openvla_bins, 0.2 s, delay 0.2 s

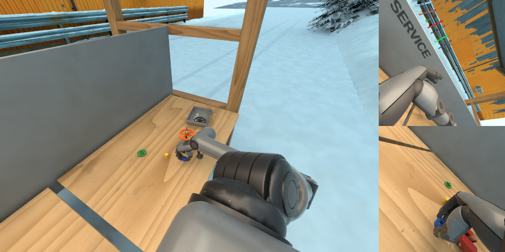R -30 175 802, -1 74 68, -95 -22 22, 20, tips 17 24 123, 25 60 125, 6 61 124, -13 40 61. L -577 148 -54, 18 -71 68, 93 -10 -34, 96, tips 17 13 122, 29 -106 123, 6 -107 125, -18 -107 121. Base. Head -62 41. Camera 706, 0 -76 -65

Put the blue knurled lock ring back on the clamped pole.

129 98 110 152 98 97 13 128 131 127 128 127 128 128 126 127 128 128 127 128 128 128 128 128 128 255 128 128 128 128 128 128 128 128 128 128 128 128 128 128 128 128 128
